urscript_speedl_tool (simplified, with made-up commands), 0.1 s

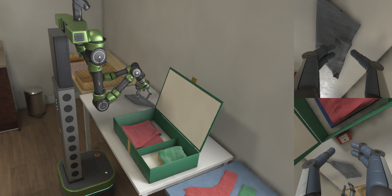R 18 966 1806, 1 100 1, -100 1 -8, 39, tips 0 -28 146, 12 27 147, -12 27 147. L -13 1070 2205, 0 100 0, 69 0 72, 37, tips 0 28 146, 12 -26 147, -12 -27 146. Base. Camera 1185, 2 47 88, 100 -5 0

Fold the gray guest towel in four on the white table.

right: speedl(in_tool([0.000, 0.000, 0.000, 0.00, 0.00, 0.00]), a=5)
right: rq_move(176)
right: set_thumb([0.000, 0.000, 0.000])
right: set_index([0.000, 0.000, 0.000])
right: set_middle([0.000, 0.000, 0.000])
left: speedl(in_tool([0.089, 0.041, 0.059, 0.01, 0.00, 0.19]), a=5)
left: rq_move(180)
left: set_thumb([0.000, 0.000, 0.000])
left: set_index([0.000, 0.000, 0.000])
left: set_middle([0.000, 0.000, 0.000])
set_base([0.000, 0.000, 0.00])
